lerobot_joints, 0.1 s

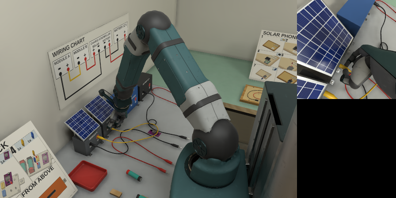R joints 43 46 107 12 72, 476 -334 38, 41 40 -82, -22 -83 -51, 2, tips 15 33 106, 19 55 110, 6 45 63. Torso joints 686. Base. Camera 110 553 811, 18 -82 -54, -98 -22 0
{"j1.pos": 42.6, "j2.pos": 45.5, "j3.pos": 106.9, "j4.pos": 11.9, "j5.pos": 71.8, "grip.pos": 2, "thumb_x.pos": 15.3, "thumb_y.pos": 33.0, "thumb_z.pos": 106.3, "index_x.pos": 18.7, "index_y.pos": 55.0, "index_z.pos": 109.9, "middle_x.pos": 6.1, "middle_y.pos": 44.6, "middle_z.pos": 63.2, "t1.pos": 686.3, "forward.pos": 0.0, "left.pos": 0.0, "turn_left.pos": 0.0}

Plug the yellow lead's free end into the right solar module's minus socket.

{"j1.pos": 43.4, "j2.pos": 42.1, "j3.pos": 108.8, "j4.pos": 13.5, "j5.pos": 71.1, "grip.pos": 16, "thumb_x.pos": 15.3, "thumb_y.pos": 23.0, "thumb_z.pos": 107.3, "index_x.pos": 16.7, "index_y.pos": 71.1, "index_z.pos": 107.9, "middle_x.pos": 6.1, "middle_y.pos": 43.6, "middle_z.pos": 68.1, "t1.pos": 686.4, "forward.pos": 0.1, "left.pos": 0.0, "turn_left.pos": 0.0}
